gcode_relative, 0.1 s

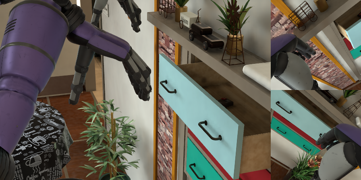R 728 -365 204, 0 0 -100, 100 0 0, 168, tips 26 -18 216, 37 182 218, 7 183 219, -22 184 213, -49 181 180. L 901 264 229, 0 0 -100, -100 0 0, 168, tips 26 18 216, 37 -182 218, 7 -183 219, -22 -184 213, -49 -181 180. Camera 493 -1492 702, 25 89 -39, 96 -28 -1

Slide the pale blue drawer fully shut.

T1 G91 G1 X-0.1 Y0.1 Z-0.4 A0.1 B0.0 C0.0 S168.0
T2 G91 G1 X0.4 Y0.1 Z0.4 A-0.1 B0.0 C-0.1 S168.0
